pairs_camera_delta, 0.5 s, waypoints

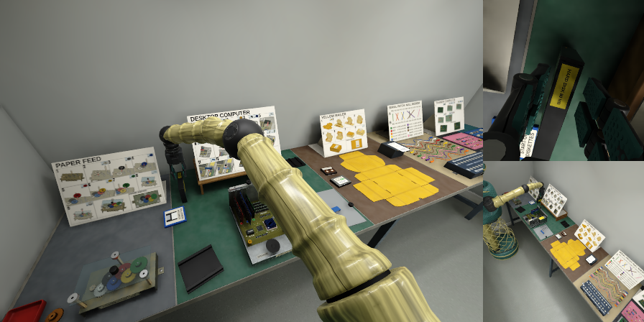R -336 68 963, 0 82 57, 94 -20 28, 40. Base. Head -10 35. Camera 727, 0 -82 -57

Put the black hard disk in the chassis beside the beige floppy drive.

position x=+0 y=+23 z=+16 rotation rx=+0.1 ry=+0.0 rz=+0.0 | base forward=+0 left=+0 turn_left=+0.0 | head pan=+0.1 tilt=+0.0
